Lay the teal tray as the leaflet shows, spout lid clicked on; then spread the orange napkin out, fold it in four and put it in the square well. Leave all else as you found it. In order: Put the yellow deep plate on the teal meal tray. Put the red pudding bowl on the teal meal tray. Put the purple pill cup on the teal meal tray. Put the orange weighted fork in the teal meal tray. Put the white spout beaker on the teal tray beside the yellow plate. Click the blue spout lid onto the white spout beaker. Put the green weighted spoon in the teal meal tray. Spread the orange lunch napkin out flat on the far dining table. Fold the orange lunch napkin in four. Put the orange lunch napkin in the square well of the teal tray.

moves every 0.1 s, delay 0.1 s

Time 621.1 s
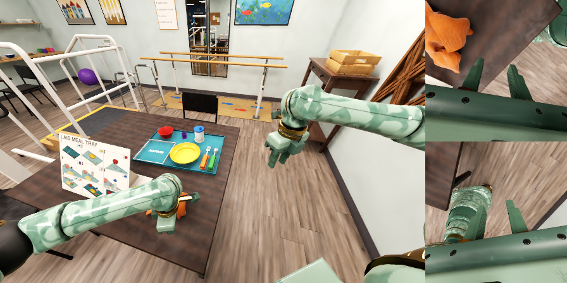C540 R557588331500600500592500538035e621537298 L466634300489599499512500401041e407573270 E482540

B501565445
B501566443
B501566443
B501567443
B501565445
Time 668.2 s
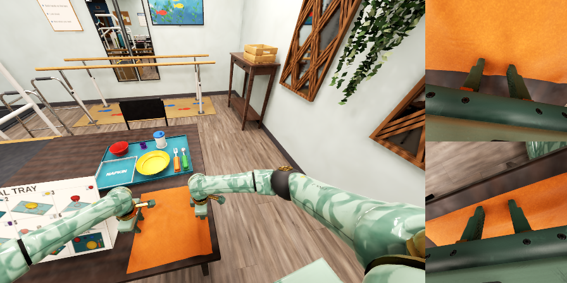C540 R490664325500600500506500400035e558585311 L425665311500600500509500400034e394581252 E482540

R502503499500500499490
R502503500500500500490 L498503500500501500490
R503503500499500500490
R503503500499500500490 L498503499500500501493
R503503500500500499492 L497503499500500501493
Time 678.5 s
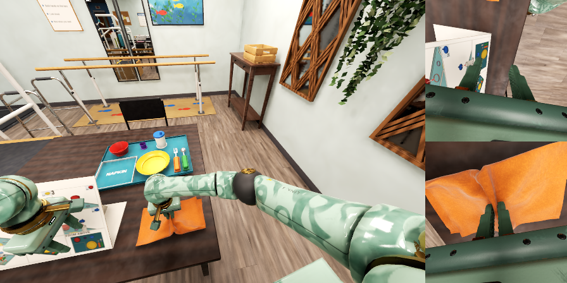C540 R458648316500600501402500479008e529579307 L404614285500600500509500400046e369550222 E482540

R500461499
R500460500
R500461500
R501461501
R507464507499502500500
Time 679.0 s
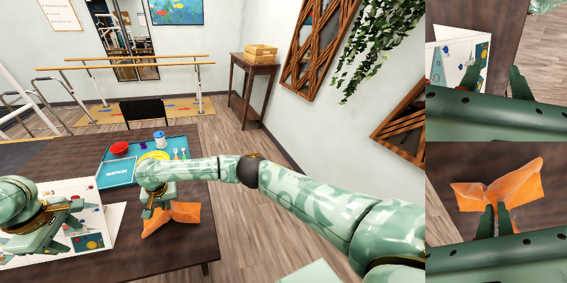C540 R458628315500600501402500479008e531570314 L404615285500600500509500400046e369550222 E482540

R514468515499504500500
R525479525499506500500
R533489534500509499500
R538494539500511499500
R539495539500511500500
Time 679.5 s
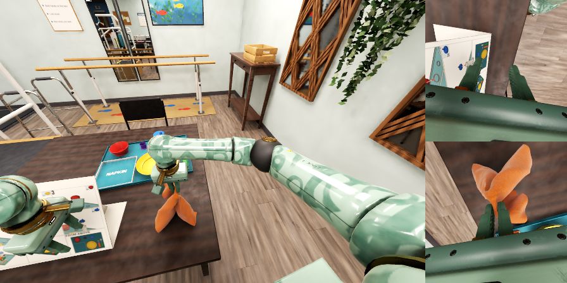C540 R469618327500600500401500489008e540564320 L404615285500600500509500400046e369550222 E482540

R539495538500510500500
R539495539500510500500
R538496539500510499500
R538495538500511499500
R538495538501511500500
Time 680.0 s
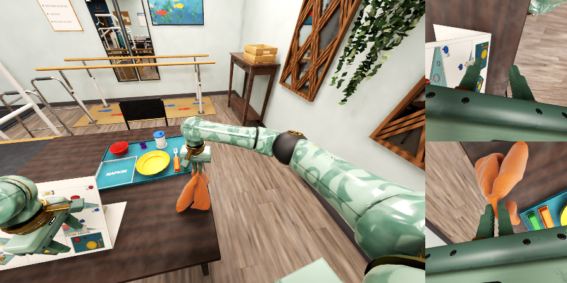C540 R491615349500600499401500510008e559561324 L404615285500600500509500400046e369550222 E482540

R539495538501510500500
R539495538500510500500
R538495538500511500500
R539495539501511499500
R537495537501510499500
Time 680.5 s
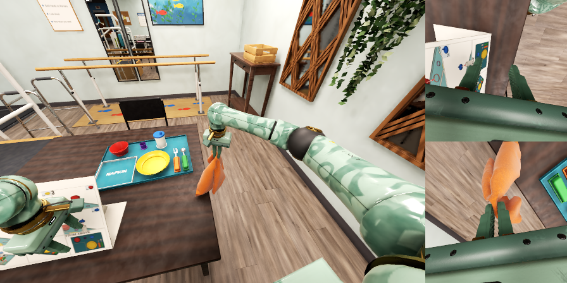C540 R511613369500600499404500529008e568558324 L404615285500600500509500400046e369550222 E482540

R532495532501508500500
R524497524501506500500
R513498513501504500500
R505499504
hold
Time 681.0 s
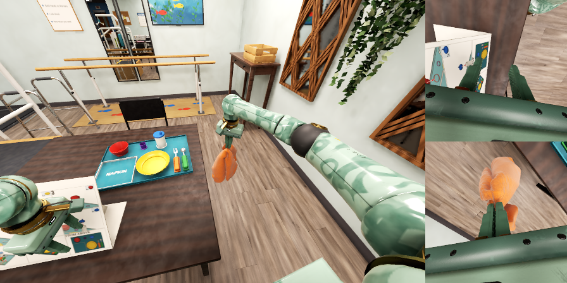C540 R522612380500600500408500538002e569556324 L404615285500600500509500400046e369550222 E482540

hold
hold
hold
hold
hold
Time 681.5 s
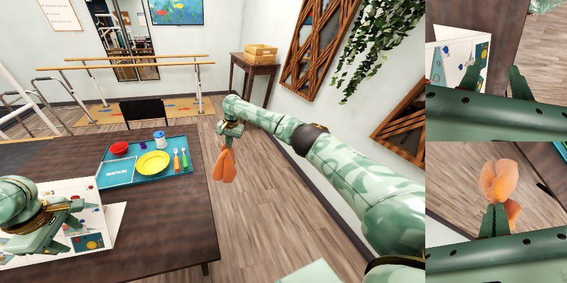C540 R522612380500600500408500538002e569556324 L404615285500600500509500400046e369550222 E482540

B501502502
B504508510
B509518523
B514529536
B518538546
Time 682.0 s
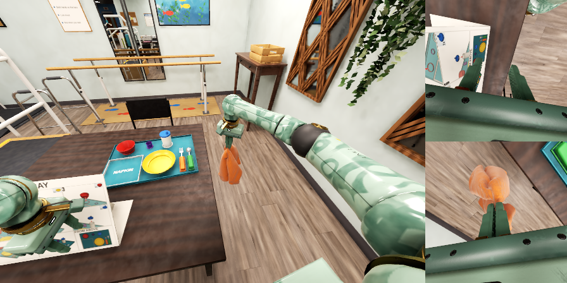C540 R521612380499600500408499538002e568556324 L403614285499600500509500400046e368550222 E482540

B520545553
B521547557
B521547556
B520543552
B517537544
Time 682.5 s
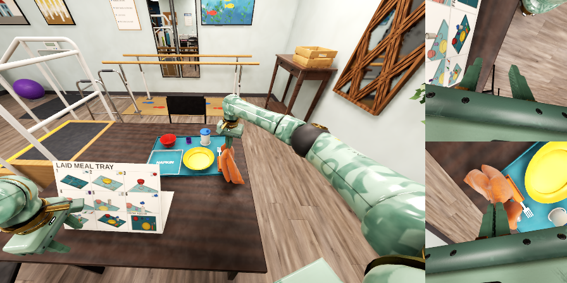C540 R522612380500600500408500538002e569556324 L404615285500600500509500400046e369550222 E482540

R501499499500500500500 B513527534
R502499499 B508516520
hold
B503502503
B506502506
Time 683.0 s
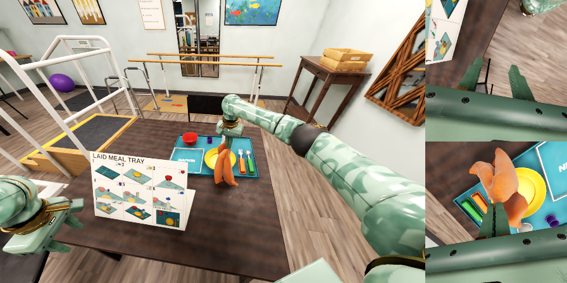C540 R522612380500600500408500538002e568556325 L404614285500600500509500400046e368550222 E482540

B510504512
B513505516
B517506519
B520508522
B522509525
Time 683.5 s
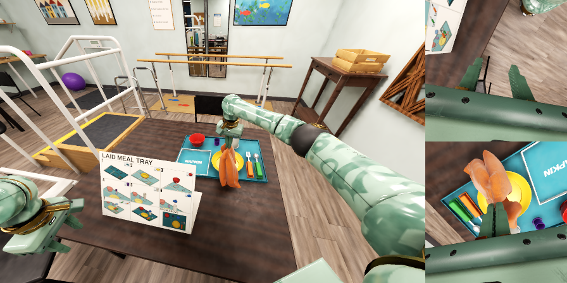C540 R521612380500600500408500538002e570556323 L404614285500600500509500400046e369550223 E482540

B523510527
B525510529
B527511531
B527511531
B527511532
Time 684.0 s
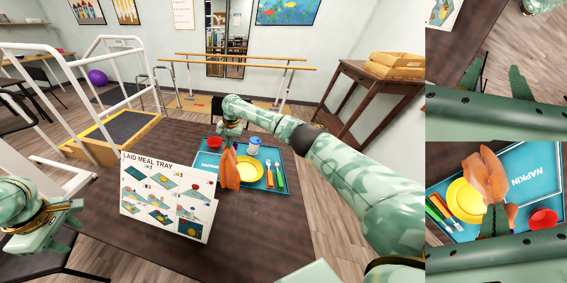C540 R521612380500600500408500538002e568556324 L404614285500600500509500400046e368550222 E482540

B526511531
B526511530
B524510527
B522509525
B520508523
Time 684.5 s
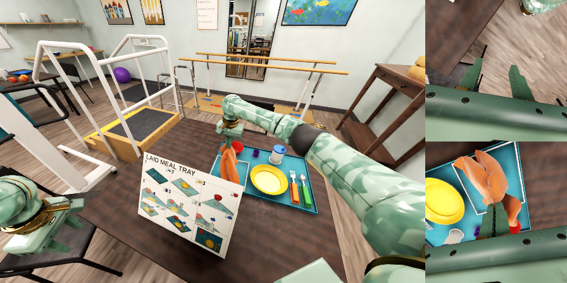C540 R522612380500600500408500538002e569556324 L404615285500600500509500400046e369550222 E482540

B518507520
B514505516
B510504512
B507503509
hold
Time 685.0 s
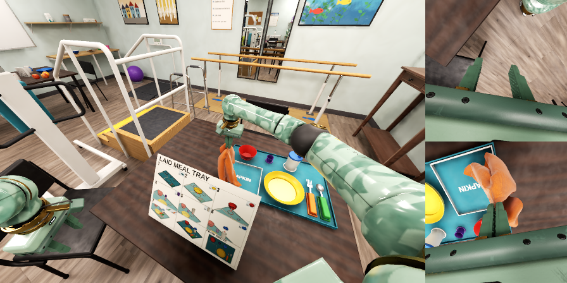C540 R521612380500600500408500538002e568556324 L404615285500600500509500400046e369550222 E482540

hold
hold
hold
hold
hold
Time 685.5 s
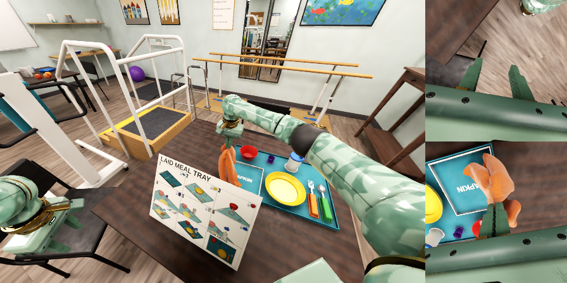C540 R521612380500600500408500538002e568556324 L404615285500600500509500400046e369550222 E482540

hold
hold
hold
hold
R500507500
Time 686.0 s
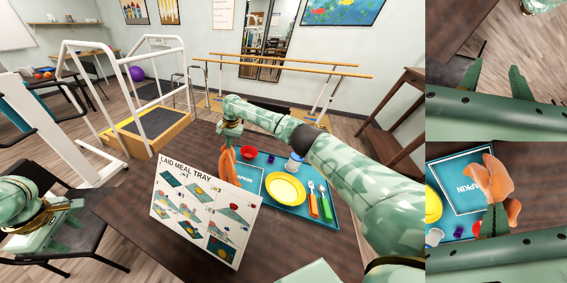C540 R522612380500600500408500538002e568556324 L404615285500600500509500400046e369550222 E482540

R501514500
R501517500
R501516501
R501510501
hold
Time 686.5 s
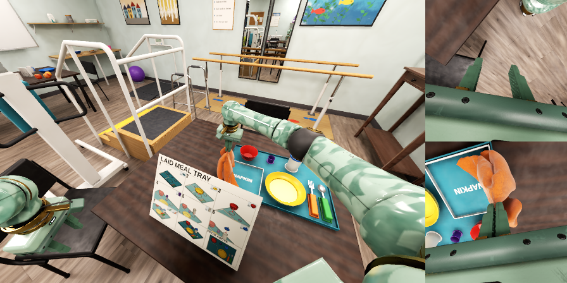C540 R522619381500600500408500538002e567560324 L404615285500600500509500400046e369550222 E482540

hold
R500499499
hold
hold
hold
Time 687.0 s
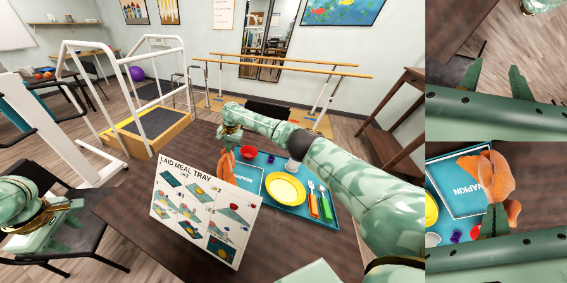C540 R522619381500600500408500538002e567560324 L404615285500600500509500400046e369550222 E482540

hold
hold
hold
hold
hold
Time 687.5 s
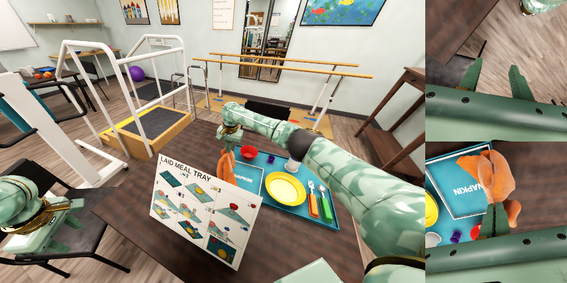C540 R522619381500600500408500538002e567560324 L404615285500600500509500400046e369550222 E482540

hold
hold
hold
hold
hold
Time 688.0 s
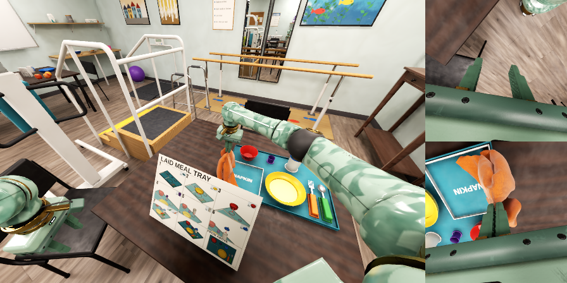C540 R522619381500600500408500538002e567560324 L404615285500600500509500400046e369550222 E482540

hold
R500487500
R500474500
R500464500
R500461500
R501456501
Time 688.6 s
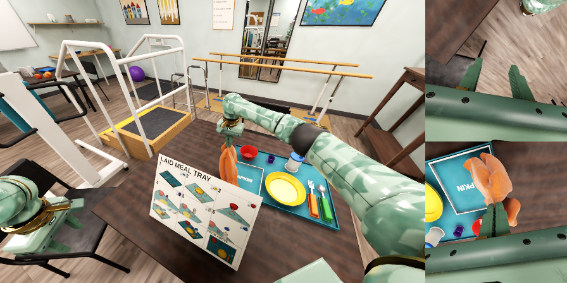C540 R522606381500600500408500538002e569554325 L404615285500600500509500400046e369550222 E482540

R501452503
R501450504
R501449504
R502456503
R502465502
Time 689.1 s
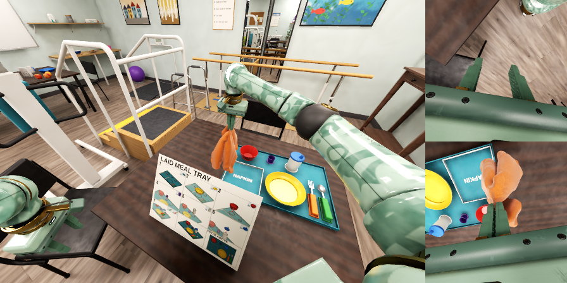C540 R523582383500600500408500538002e568541327 L404615285500600500509500400046e369550222 E482540

R501480501
R500493500
hold
hold
hold
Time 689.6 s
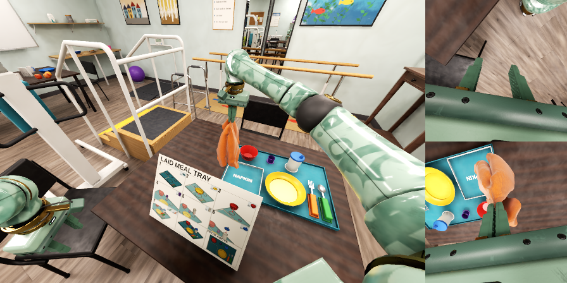C540 R523577383500600500408500538002e567538327 L404615285500600500509500400046e369550222 E482540

hold
hold
hold
hold
hold
